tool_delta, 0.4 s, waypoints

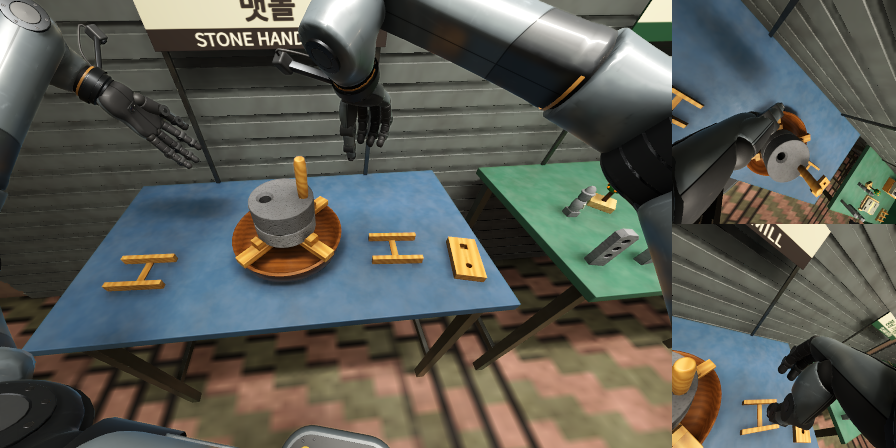R 44 231 444, 2 100 3, 49 -4 87, 45, tips 17 16 123, 26 77 125, 6 77 125, -15 77 121. L -307 220 517, 98 20 -1, 19 -94 -29, 25, tips 58 -103 74, 33 -137 103, 6 -153 101, -22 -144 97. Base. Camera 1374, 0 71 70, 100 0 0

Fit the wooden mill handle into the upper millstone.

done
